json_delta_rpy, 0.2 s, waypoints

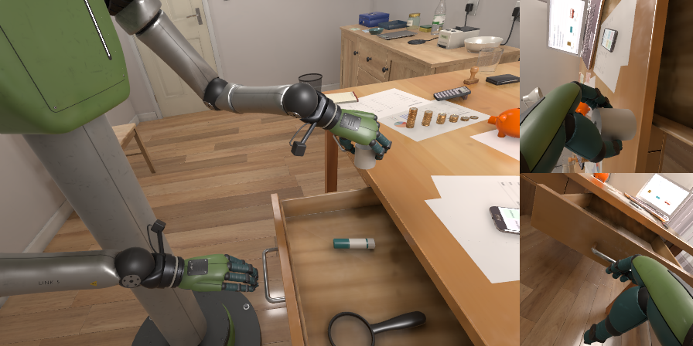R 312 -58 19, 22 27 -94, 90 31 30, 96, tips 15 -8 124, 21 102 125, 4 102 126, -12 103 122, -28 101 104. L 599 233 197, 26 52 -81, -94 33 -9, 43, tips 16 -16 124, 24 -75 126, 6 -72 125, -10 -43 56, -22 -42 51. Camera 551 -385 570, -30 77 -56, 95 27 -14

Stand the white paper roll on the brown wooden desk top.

{"right": {"position": {"x": 0.0, "y": 0.1, "z": 0.0}, "grip": 0.99, "thumb": {"thumb_x": 0.0, "thumb_y": -0.3, "thumb_z": 0.6}, "index": {"index_x": 0.0, "index_y": 0.2, "index_z": -0.6}, "middle": {"middle_x": 0.1, "middle_y": 0.2, "middle_z": 0.0}, "ring": {"ring_x": 0.0, "ring_y": 0.2, "ring_z": 0.0}, "little": {"little_x": 0.3, "little_y": 0.3, "little_z": -0.6}}, "left": {"position": {"x": 30.7, "y": 40.4, "z": 1.2}, "rotation": {"roll": 0.0, "pitch": 0.0, "yaw": 0.1}, "grip": 0.29, "thumb": {"thumb_x": 1.1, "thumb_y": -14.3, "thumb_z": -2.0}, "index": {"index_x": -1.0, "index_y": 7.9, "index_z": -1.1}, "middle": {"middle_x": 0.0, "middle_y": 5.7, "middle_z": -0.9}, "ring": {"ring_x": -0.1, "ring_y": -0.2, "ring_z": -0.2}, "little": {"little_x": 0.6, "little_y": 0.8, "little_z": 0.6}}}
